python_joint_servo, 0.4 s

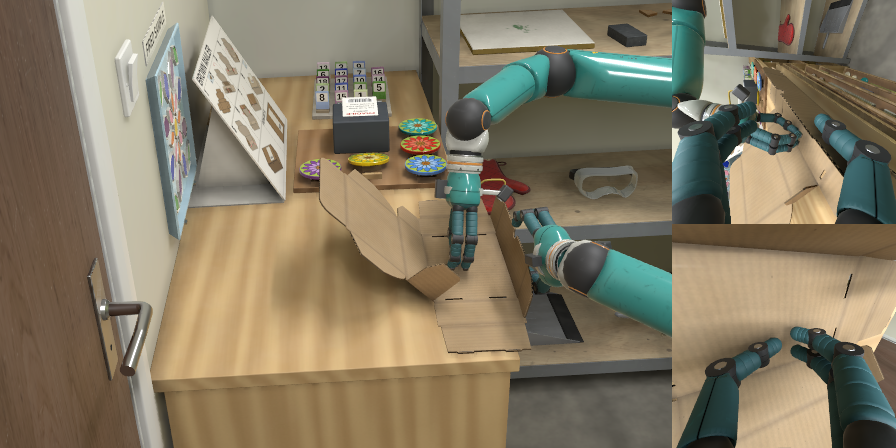R joints 117 51 -74 80 101 -68 -38, 624 -21 21, 11 39 -91, -6 92 39, 9, tips 0 -11 143, 12 15 146, -12 15 147. L joints 90 78 -59 112 138 -31 -57, 525 50 83, 14 -92 -37, -7 37 -93, 64, tips 0 43 146, 12 -38 146, -12 -38 146. Torso joints 314. Base. Camera 821 1253 801, 0 -88 -48, -100 2 -4
right.servo_j([2.035, 0.882, -1.290, 1.394, 1.761, -1.190, -0.668])
right.gripper.move(0.009)
right.move_thumb(0.000, -0.011, 0.143)
right.move_index(0.012, 0.015, 0.146)
right.move_middle(-0.012, 0.015, 0.147)
left.servo_j([1.564, 1.369, -1.023, 1.953, 2.410, -0.543, -0.996])
left.gripper.move(0.064)
left.move_thumb(0.000, 0.043, 0.146)
left.move_index(0.012, -0.038, 0.146)
left.move_middle(-0.012, -0.038, 0.146)
torso.move(0.314)
base.move(0.000, 0.000, 0.000)

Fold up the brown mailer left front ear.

right.servo_j([2.020, 0.877, -1.300, 1.391, 1.759, -1.189, -0.671])
right.gripper.move(0.035)
right.move_thumb(0.000, -0.038, 0.150)
right.move_index(0.012, 0.016, 0.146)
right.move_middle(-0.012, 0.015, 0.146)
left.servo_j([1.450, 1.437, -0.949, 1.964, 2.516, -0.604, -1.153])
left.gripper.move(0.055)
left.move_thumb(0.000, 0.034, 0.145)
